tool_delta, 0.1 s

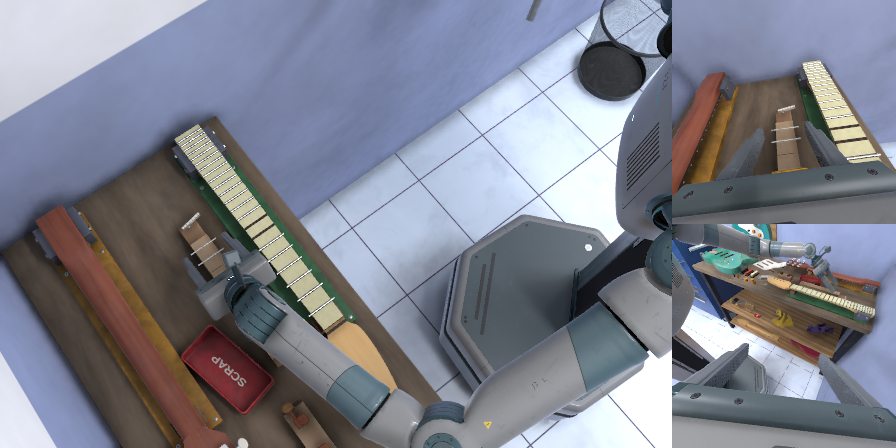R 293 1039 838, -30 67 -68, -87 9 48, 128. L -236 1250 429, -48 61 63, 80 0 60, 74. Base. Camera 1318, 0 93 36, 100 0 0

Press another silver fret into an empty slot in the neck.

R500500500500500500500 L489500509 B500500500
